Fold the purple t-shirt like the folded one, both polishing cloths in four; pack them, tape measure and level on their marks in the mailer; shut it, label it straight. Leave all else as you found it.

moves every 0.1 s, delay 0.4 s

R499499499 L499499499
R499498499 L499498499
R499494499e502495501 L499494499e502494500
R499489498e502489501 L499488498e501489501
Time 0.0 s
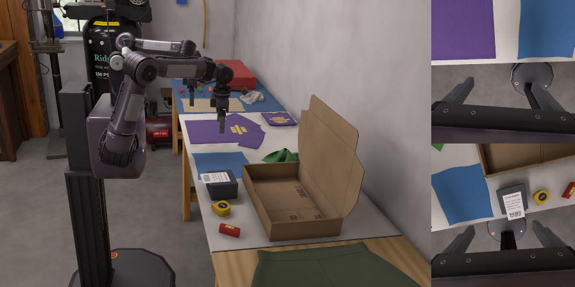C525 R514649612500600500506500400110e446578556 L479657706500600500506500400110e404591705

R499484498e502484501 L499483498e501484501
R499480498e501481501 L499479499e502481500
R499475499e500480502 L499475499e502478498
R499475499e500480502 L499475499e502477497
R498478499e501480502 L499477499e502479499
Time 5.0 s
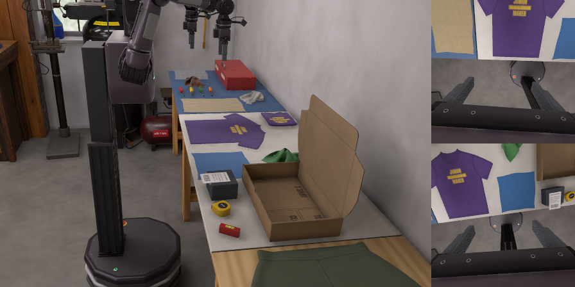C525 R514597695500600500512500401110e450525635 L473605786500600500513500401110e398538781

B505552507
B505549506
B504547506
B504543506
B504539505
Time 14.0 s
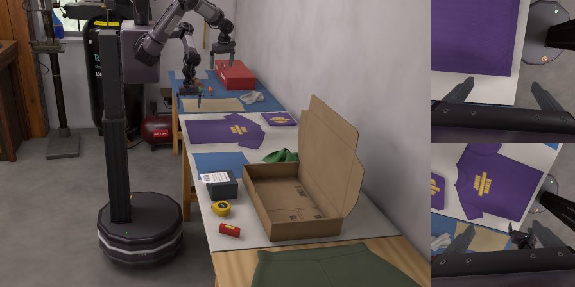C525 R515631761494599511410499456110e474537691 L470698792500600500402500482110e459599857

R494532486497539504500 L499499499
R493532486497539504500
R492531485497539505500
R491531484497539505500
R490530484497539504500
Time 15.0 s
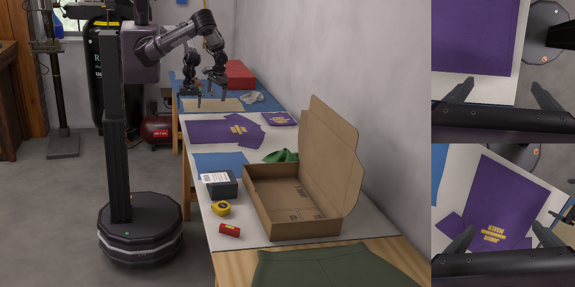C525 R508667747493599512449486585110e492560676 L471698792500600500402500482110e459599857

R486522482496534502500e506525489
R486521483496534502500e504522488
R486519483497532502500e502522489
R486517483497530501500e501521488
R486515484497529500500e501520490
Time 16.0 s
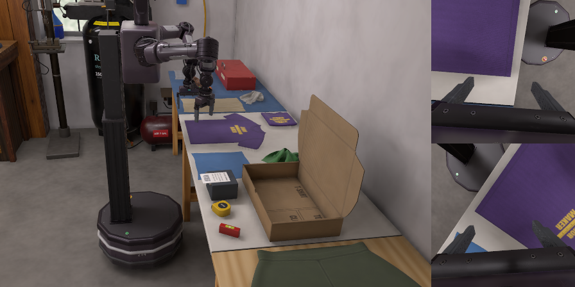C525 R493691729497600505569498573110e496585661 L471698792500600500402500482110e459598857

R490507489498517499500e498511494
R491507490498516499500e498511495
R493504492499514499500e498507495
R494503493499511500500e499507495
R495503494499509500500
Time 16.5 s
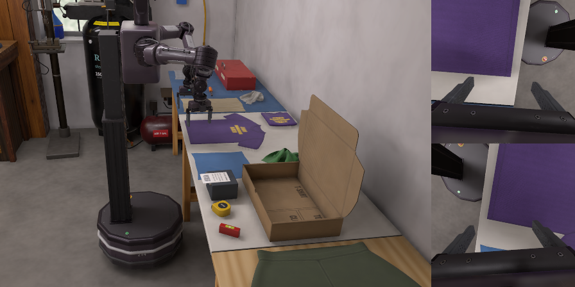C525 R487696722499600502592500540110e495593656 L470698792500600500402500482110e459599857

R496503496499507499500
R496501497500505499500
hold
hold
hold
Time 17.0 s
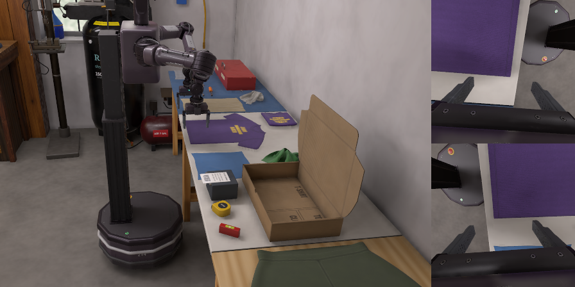C525 R484698719500600500598500520110e493596654 L471698792500600500402500482110e459599857

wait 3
R498499500
hold
hold
R499500500500500500486 L499500500500500500486
R499503500 L499503500
R499506500500500500471 L499506500500500500471
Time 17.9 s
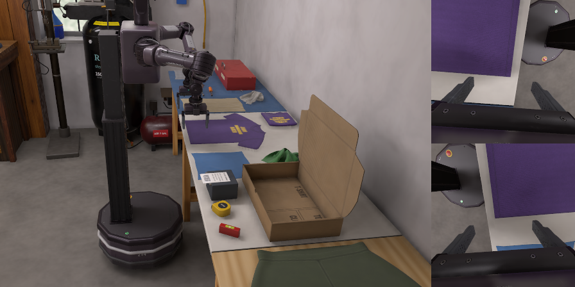C525 R484698719500600500598500518110e493596653 L471698792500600500402500482110e459599857

R500511500 L500511500
R500516499499500500466 L500516501500500500468
R500519499 L499519502
R500521500500500500481 L499520501499500499482
R499521500 L499521501
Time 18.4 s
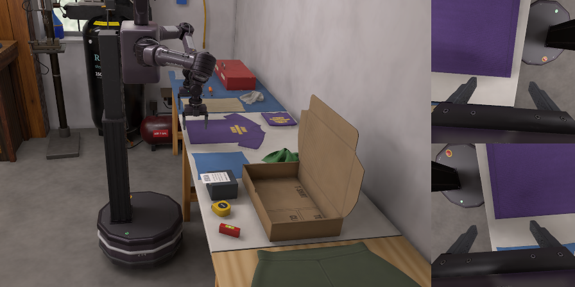C525 R484701719500600500598500518086e493598654 L471701792500600500402500482085e459600857

R499520500500500500485 L499521501500500500484
R500517500 L500517500
R499515500 L500514500
R499511500 L499511500
R499509499 L499509501e503502497
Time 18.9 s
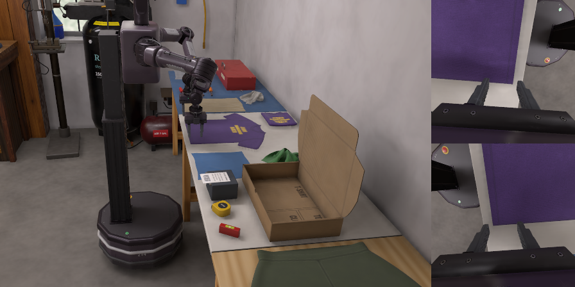C525 R484713719500600499598500518039e494605657 L471713793500600500402500482039e459607856

R499507500 L499507500
R499506500 L499506499
R499505500 L499505500
R499504500 L499504500
hold
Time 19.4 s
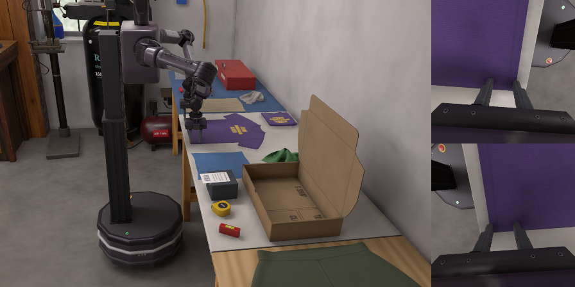C525 R484719719500600499598500518038e494609658 L471719793500600500402500483038e460610855

hold
R499503500 L499502500
R499502500500500500493 L499501500500500500494
R499501500
hold
hold
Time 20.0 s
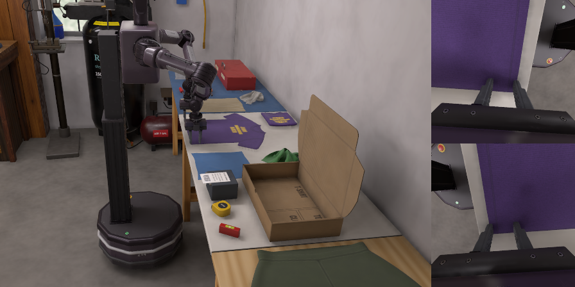C525 R484720719500600499598501518038e494609658 L471720793500600500402500483038e460610855

hold
hold
R499501499500500500494 L499501500500499500493
hold
hold
hold
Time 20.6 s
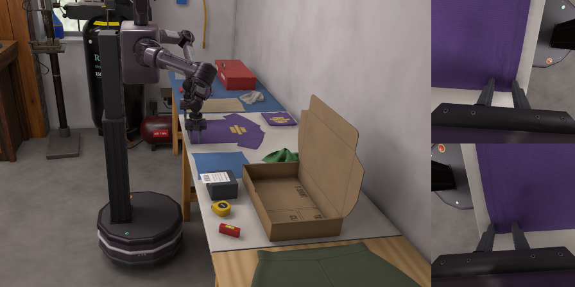C525 R484720719500600500598501518031e494609658 L471720793500600500401500483032e460610855

R499502499500500500493 L499501500500500499494
hold
hold
hold
R500501499500500500494 L498501500500500500493
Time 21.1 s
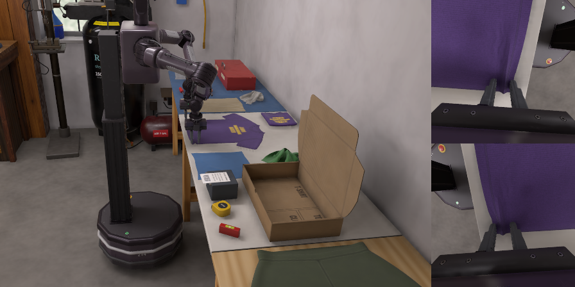C525 R484720719499600500598501518019e494609658 L471720793500600499402500482019e460610855

Re502497504
R499502500500501499497
hold
R499501499500500500497 L499501501501500500496
hold
hold
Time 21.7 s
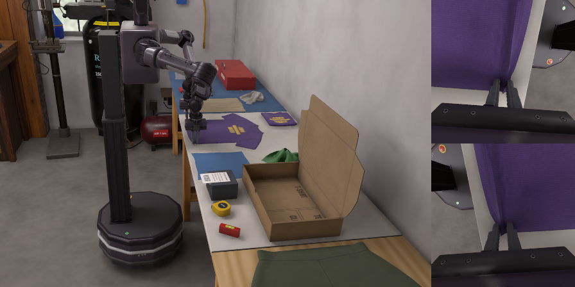C525 R484720719499600500598501518011e495608658 L471720793500600499402500482012e459610855

hold
L499501500500500500495
hold
hold
hold
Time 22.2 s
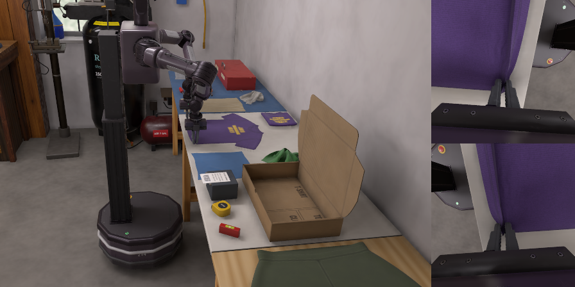C525 R484720719500600500598500517008e495608658 L471720793500600500402500482007e460610855

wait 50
R500498500 L500498501
R501493500 L501493501
R502486500499500500495 L501486500
R502480500 L502479500
R502476500 L502476501
R503474501 L502475501
R503473501 L503473501
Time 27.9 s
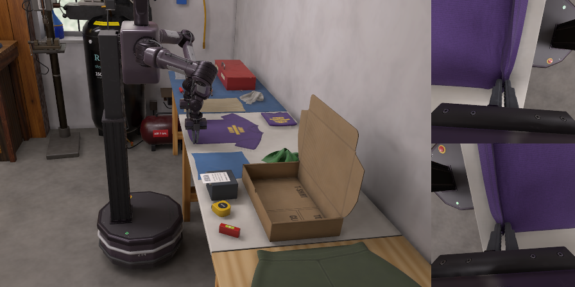C525 R485718719499600500598501517007e495607658 L471718793500600500402500482004e459609856

R504470501 L504470501e499482502
R504467501 L504466501e499478501
R504464501 L504463501
R504460501 L505461501
R505458501e496474495 L505459502e497468499
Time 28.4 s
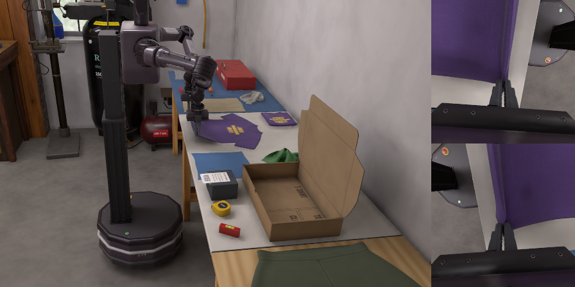C525 R487704719499600499598501517004e494599655 L474704793501600500402500482004e458601858

R505458501500500500500e495466499 L504458502e495463499
R504458501e493462500 L503458501e493462497
R502460501e491465499 L501460501e491460495
R501461500e489468499 L500461500e489466496
R499463500e487470498 L500462500e487473497
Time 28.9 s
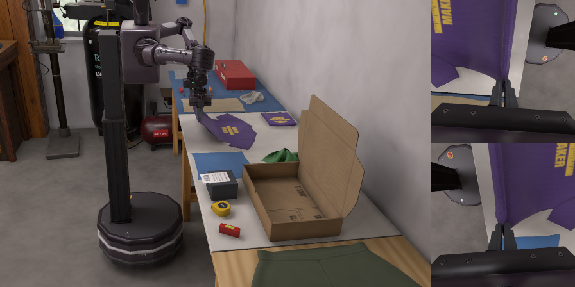C525 R490682720500600500598500517004e491585652 L477682794501600500402501482004e455585859

R499463500e485471498 L499463500e486473496
R498464500e484473498 L498464500e485473495
R498464500e482473498 L498464500e483473494
R497464499e481475498 L498464499e484477495
R497465499e481476498 L497465499e484479494
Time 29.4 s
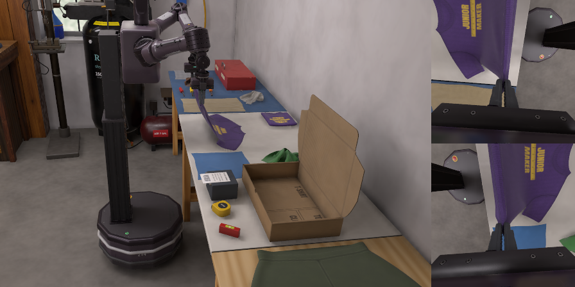C525 R491661720500600500598500517004e484567650 L478660794501600500402501482004e448566858

R497467500e481478499 L497467500e483479493
R497469500e484484500 L497469500e485483494
R497472500e488490499 L496472499e486485493
R497475499 L497475499e485484492
R497477499 L497477499e488488493
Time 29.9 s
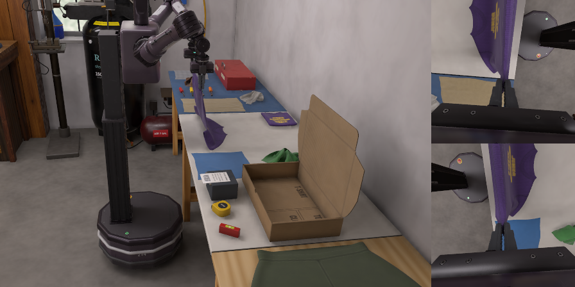C525 R490641720500600500598500517004e473553649 L477641794501600500402501482004e437553856

R496478499 L496478499e491492496
R495479499e488489501 L495479500
R495480499e484487502 L495479499
R495481499e487490502 L494481499
R495482499e492493501 L494483499
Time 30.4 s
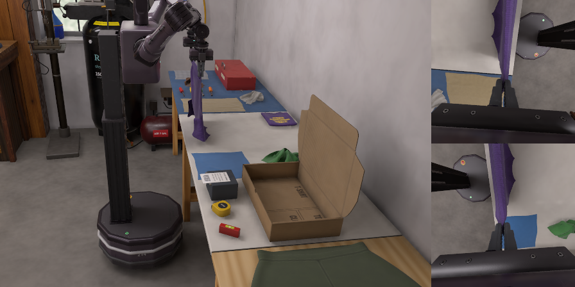C525 R489626720500600500598500517004e466548648 L475626794501600500402500482004e429546854

R495484499 L495485499
R496488499 L496487499
R497491499 L497491499
R497494500 L497494499
L498497500
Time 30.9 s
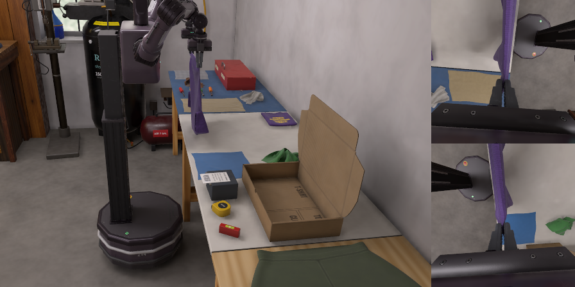C525 R487616719500600500598500517004e460543648 L473616794501600499402501482004e424543853

hold
hold
R499499499
hold
hold
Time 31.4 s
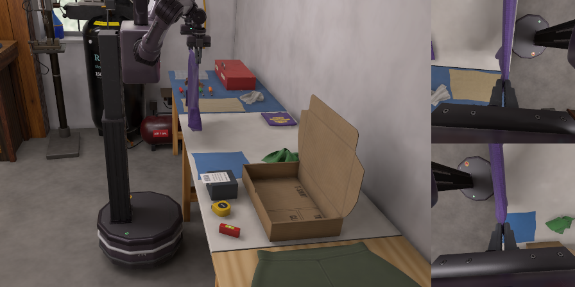C525 R486613719499600500598501517004e459543649 L472612794500600499402500482004e423543852

hold
hold
R498500499 L498500500
hold
hold
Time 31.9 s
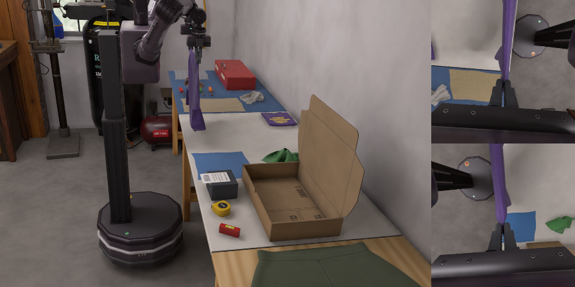C525 R486612719499600500598501517004e459543648 L472612794500600499402500482004e423543852

hold
hold
hold
hold
hold
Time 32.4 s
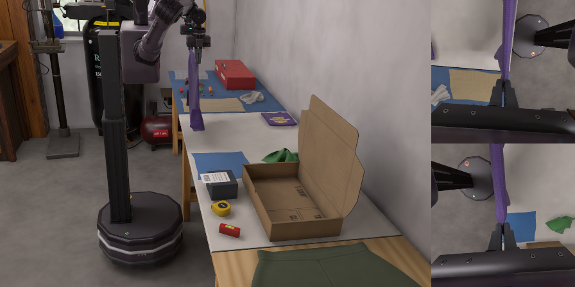C525 R486613719499600500598501517004e459543648 L472613794500600499402500482004e423543852

hold
hold
hold
hold
hold
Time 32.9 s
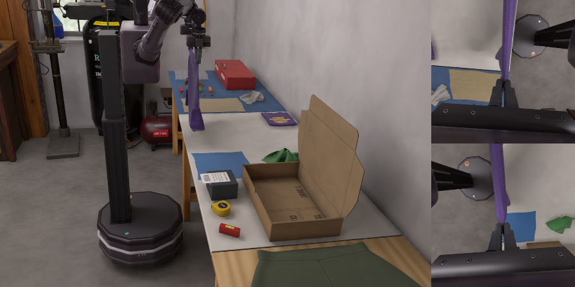C525 R486613719499600500598501517004e459543648 L472613794500600499402500482004e423543852

hold
hold
hold
hold
hold
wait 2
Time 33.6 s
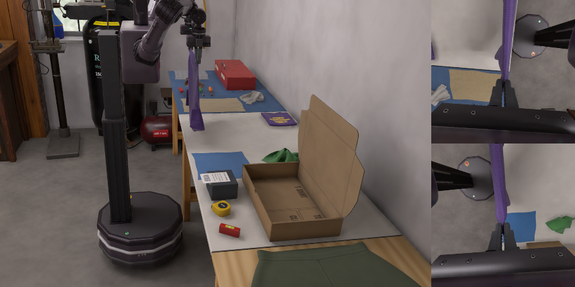C525 R486613719499600500598501517004e459543648 L472613794500600499402500482004e423543852

hold
R497500500 L497500500
R495501499 L495501499
R494503498 L493503499
R493504498 L493504498
R493505499 L494505498
R495506499 L495506499500500501500
R497507500 L497506500
R500507500 L500507500
